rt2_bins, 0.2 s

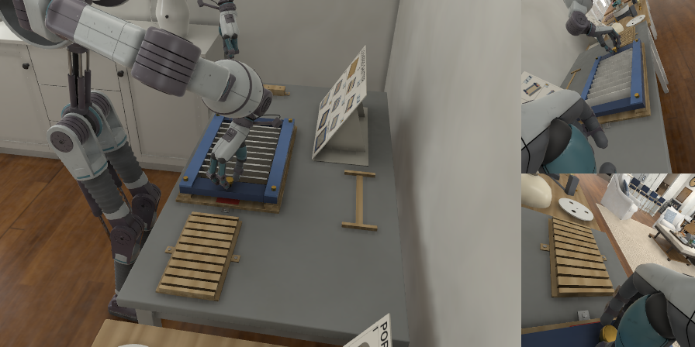R 488 -212 877, -1 0 -100, -62 -79 1, 24, tips 22 36 153, 30 79 155, 6 80 154. L 345 433 991, 1 0 -100, -46 89 0, 11, tips 24 -36 133, 26 -81 135, 9 -54 92. Base. Camera 767 -1325 1736, -13 80 -59, 99 17 0

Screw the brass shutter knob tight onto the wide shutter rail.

0 128 128 128 128 128 128 210 128 127 128 128 128 128 128 124 129 128 128 128 128 128 128 232 128 128 128 128 128 128 128 128 128 128 128 128
